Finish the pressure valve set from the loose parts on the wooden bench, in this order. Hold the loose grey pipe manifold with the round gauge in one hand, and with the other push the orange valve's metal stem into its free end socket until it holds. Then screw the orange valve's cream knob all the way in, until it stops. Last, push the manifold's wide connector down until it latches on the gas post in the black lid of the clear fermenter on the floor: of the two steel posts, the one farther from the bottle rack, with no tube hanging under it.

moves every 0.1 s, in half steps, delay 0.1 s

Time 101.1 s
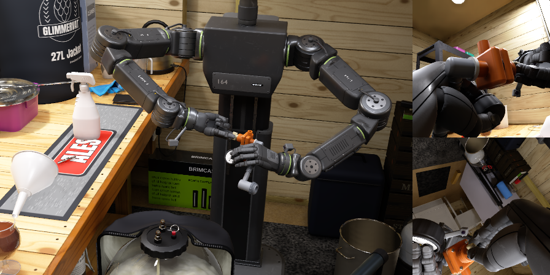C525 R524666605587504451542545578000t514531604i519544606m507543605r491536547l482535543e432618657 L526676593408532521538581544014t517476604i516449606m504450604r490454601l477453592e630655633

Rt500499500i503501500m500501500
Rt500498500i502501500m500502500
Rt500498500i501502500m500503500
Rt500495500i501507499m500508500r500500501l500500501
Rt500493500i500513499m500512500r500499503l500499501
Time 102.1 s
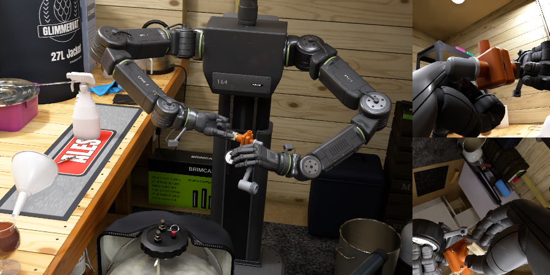C525 R524666605587504451543543579022t513522604i520557605m505556605r491534554l482533547e431619658 L526676593408532521538581544014t517476604i516449606m504450604r490454601l477453592e630655633

R477498517506500497500
R473498517516500491500l500500501
R479498514548502473500e491526504
R488498510583504454500l500500501e499550493
R494498506610506438500e506572485
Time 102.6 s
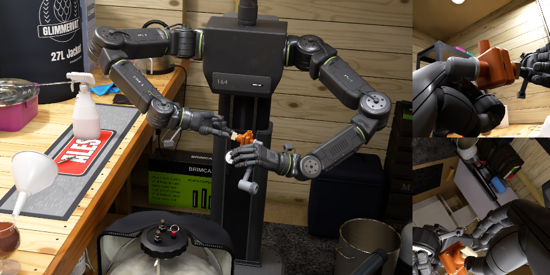C525 R520666608587504451546530584025t513521604i520558606m505558605r492534555l482532549e429622659 L526676593408532521538581544014t517476604i516449606m504450604r490454601l477453592e630655633

R498498504624506428500e511586483
R499498502631506424500
R499498502632506422500
R499498502632506421500e499600515
R499498502632506421500
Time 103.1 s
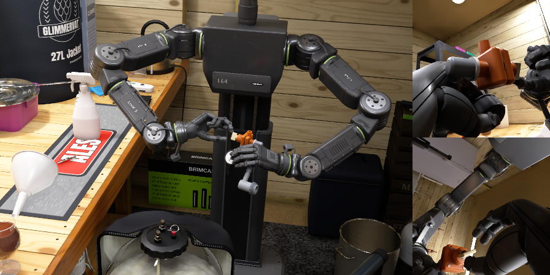C525 R520666608587505451545450574025t513521604i520558606m505558605r492534555l482532550e430634658 L526676593408532521539581544014t517476604i516449606m504450604r490454601l477453592e630655633

R499500502634506422500
R499500502634506422500e492570532
R499500502634506422500
R499500502633506423500e488546535
R499500502633506423500
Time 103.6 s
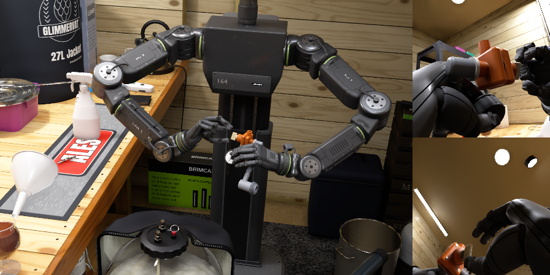C525 R520666608587504451501400493025t513521604i520558606m505558605r492534555l482532550e428651665 L526676593408532521538581544014t517476604i516449606m504450604r490454601l477453592e630655633

R500500504633506423500e486524531
R500502504635506424500
R502502505629506428500
R503502506596504447500e494496508 Lt500466483i500524488r501503499
hold
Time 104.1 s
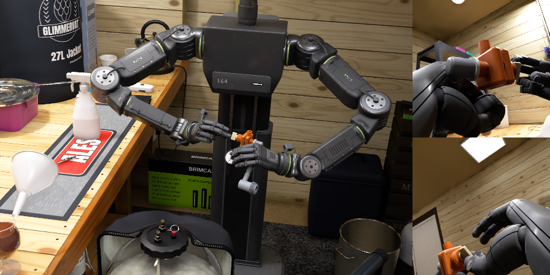C525 R520665607587504451461443428025t513521604i520558606m505558605r492534555l482532550e426654669 L526676593408532521538581544014t517476604i516449606m504450604r490454601l477453592e630655633

R502502505525500486500
R501500503
hold
hold
hold
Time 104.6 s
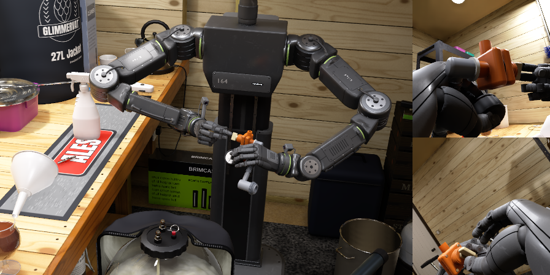C525 R520666608587504451455468417025t513521604i520558606m505558605r492534555l482532550e425653670 L526676593408532521538581544014t517476605i517449606m504450604r491453601l477453592e630655633

R510500498495502502500
R519500494492502502500
R525500491
R526500489
R520500492
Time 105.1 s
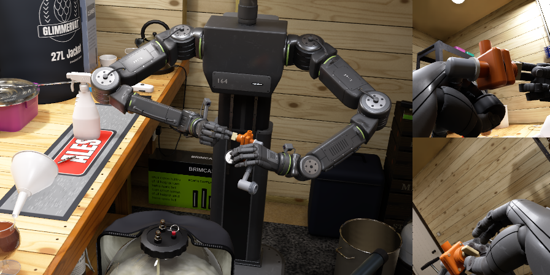C525 R522666607587503450454466418025t513521604i520558606m505558605r492534555l482532550e427654668 L526676593408532521538581544014t517476605i517449606m504450604r491453601l477453592e630655633

R511500497499502502500
hold
Rt500503500i500496500m500498500
Rt500505500i500494500m500495500
Ri500493500
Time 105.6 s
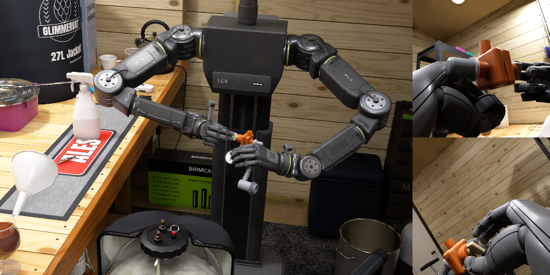C525 R524666606586504450454465419024t513521604i520558606m505558605r492534555l482532550e429655666 L526676593408532521538581544014t517476605i517449606m504450604r491453601l477453592e630655633

Rt500504500i500493500m500495500
Rt500504500i500493500m500495500
Rt500504500i500493499m500495500
Rt500504500i499493499m500495500
Rt500505500i499494500m500495500
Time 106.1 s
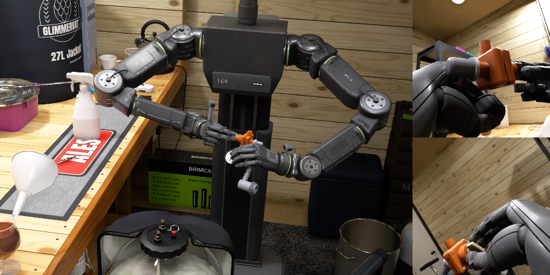C525 R524666606586504450454465419008t513528605i520547606m505550605r492534555l482532550e429655666 L526676593408532521538581544014t517476605i517449606m504450604r491453601l477453592e630655633

Rt500505500m500495500
Rt499500500i500500499m500495500
Rt500506498i499496499m500498499
Rt502517494i498492497m499494496r500500498l500501499
Rt503526488i497487495m499490494l501500498
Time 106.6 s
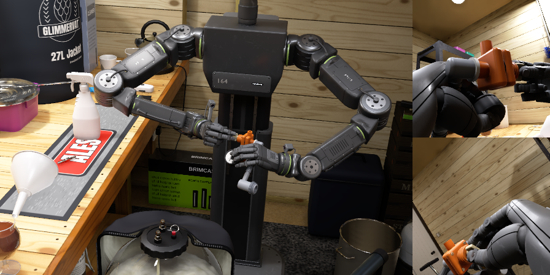C525 R524666606586504450454465419002t512530605i520544606m505545606r492534555l482532550e429655666 L526676593408532521538581544014t517476605i517449606m504450605r491453601l477453592e630655633

Rt504527487i496486493m499489493r500500497
Rt504527487i495486493m499488493l501500498
R502498501497500501500r500500498l500500498
R502498501494498503500r500500498l500500498
R504498502484498509500i495487494r500500498l500500498
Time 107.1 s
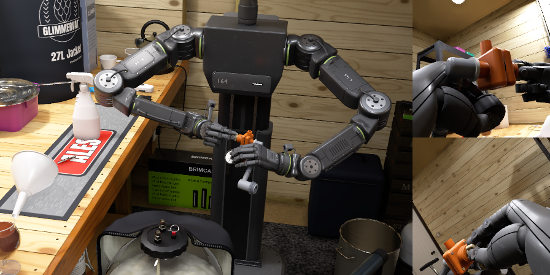C525 R524666605586504450454465419000t512532604i521542605m507545605r492534552l483533547e429655666 L526676593408532521538581544014t517476605i517449606m504450605r491453601l477453592e630655633

R502500501467498519500
R502498501438498535500r500500498l500501498e507500490
R502498501409496552500
R501498503388496565500e512486477
R503500504378494571500t505527487r500501498l500501499
